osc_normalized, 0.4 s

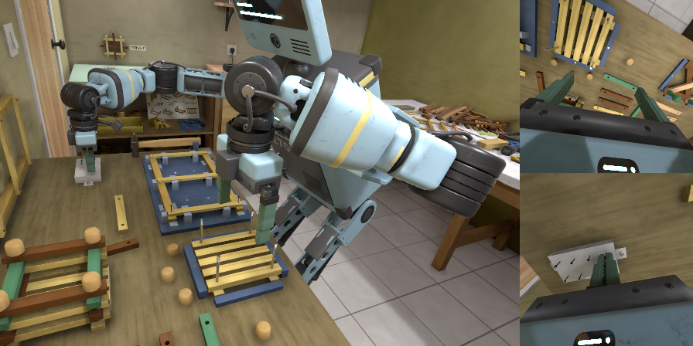R 643 -269 42, 0 0 -100, 17 99 0, 2. L 500 329 209, 0 0 -100, 0 100 0, 110. Base. Camera 742 682 505, -54 -71 -45, -82 56 11

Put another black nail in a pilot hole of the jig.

[-0.133, 0.126, 0.251, 0.004, 0.008, 0.000, 1.00, 0.000, 0.000, 0.000, 0.000, 0.000, 0.000, -1.00, 0.000, 0.000, 0.000]
